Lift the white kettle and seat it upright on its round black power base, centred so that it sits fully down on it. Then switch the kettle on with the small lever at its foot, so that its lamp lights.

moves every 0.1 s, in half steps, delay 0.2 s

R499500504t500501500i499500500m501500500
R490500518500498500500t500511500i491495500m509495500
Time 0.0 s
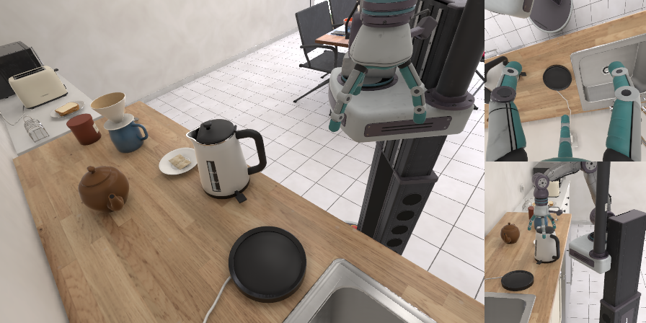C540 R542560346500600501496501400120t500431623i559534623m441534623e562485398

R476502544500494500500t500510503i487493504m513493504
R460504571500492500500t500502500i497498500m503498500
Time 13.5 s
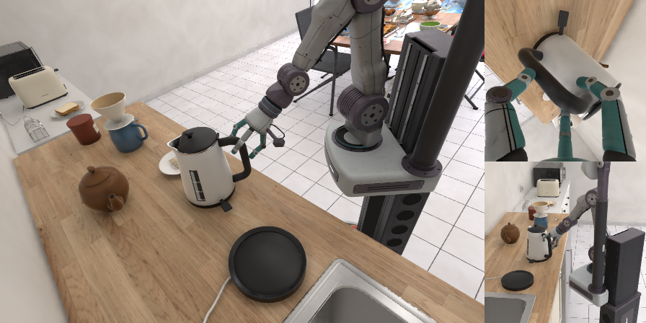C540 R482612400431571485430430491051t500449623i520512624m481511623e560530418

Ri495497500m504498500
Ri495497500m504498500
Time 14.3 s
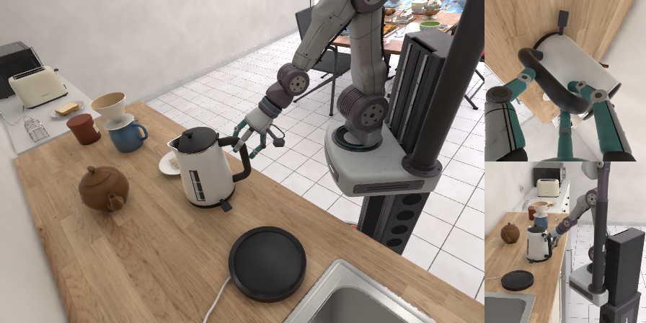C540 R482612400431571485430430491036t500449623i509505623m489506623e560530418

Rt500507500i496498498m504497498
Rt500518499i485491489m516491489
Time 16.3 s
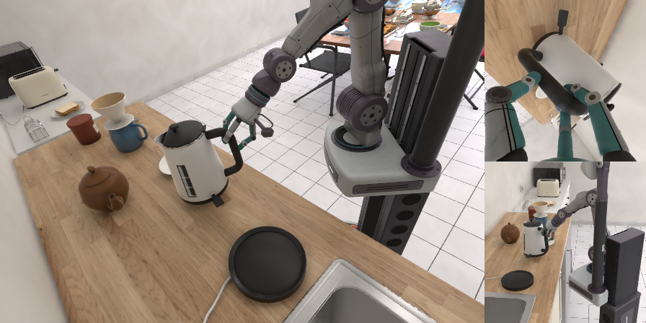C540 R476599396434574483427433489022t500457621i503502621m495503622e564529418

R563490434498472510500i470484464m531484467
R567496435498470508500i470484464m531484468
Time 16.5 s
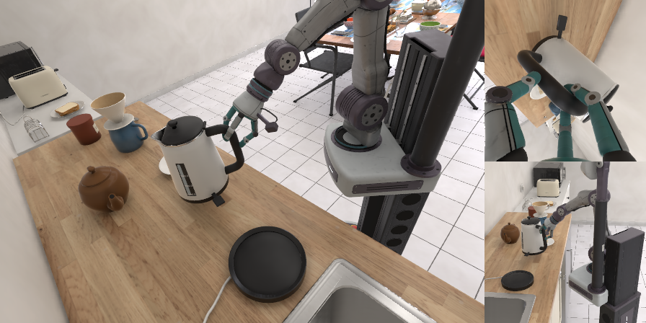C540 R480596389436573478428432483022t500457621i503502621m495503622e567529419

R567496435498468508500i470484463m530484469
R567494437496468507500i470484463m531484469
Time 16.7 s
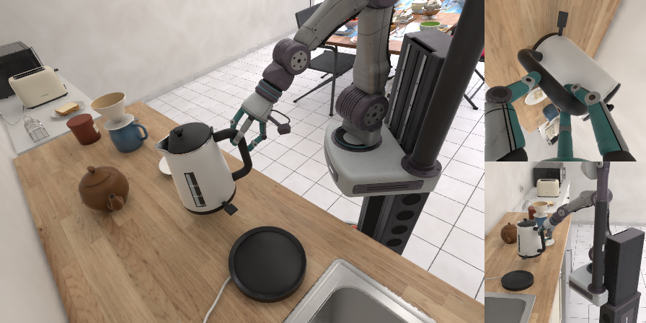C540 R487596382438573472430432477022t500457621i503502621m495503622e570529420

R565492436496468509500i470484463m531484469
R565492436496468507500i469484463m531484467
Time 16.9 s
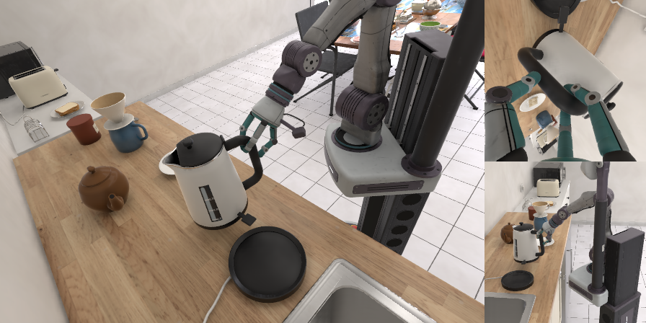C540 R493597375441573466433432469022t500457621i503502621m495503622e572529421

R562492438496468507500i469484462m531484467
R557492443494470507500i469484462m531484467
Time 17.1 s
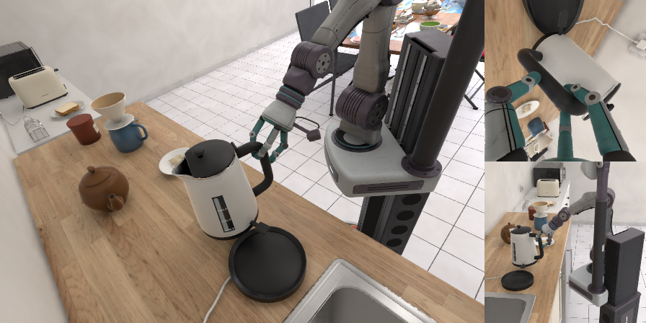C540 R500597368445573460437432463022t500457621i503502621m495503622e573529422

R551494452494474507500i469484462m531485469
R543496460494478507500i469484462m531485470
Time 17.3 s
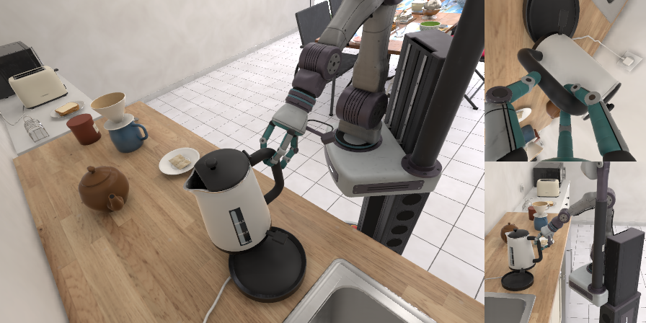C540 R506597361450574454441432456022t500457621i503502621m495503622e573529422

R533502472494482507500i469484462m531485470
R520512482494488507500i469484461m531485469
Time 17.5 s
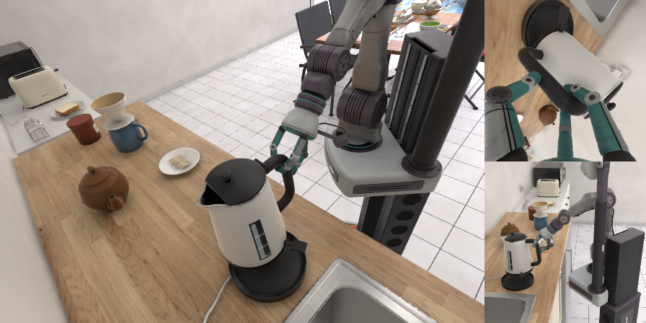C540 R511597356454573450445432451022t500457621i503502621m494503622e572529422

R512516492494492507500i469485462m531484468
R504512499i469485461m531485468
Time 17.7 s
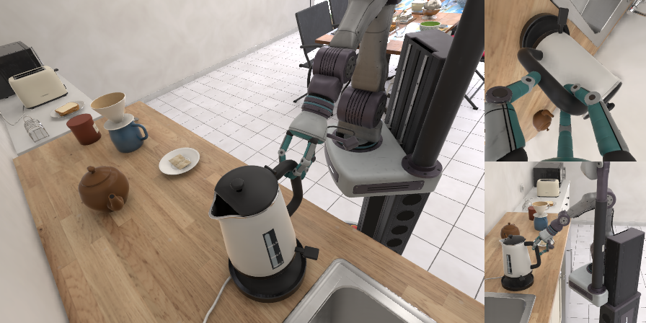C540 R514598352456573448447432449022t500457621i503502621m494503622e571529421

R501504506t500532493i468485461m531485470
R498498508i468485461m531485470
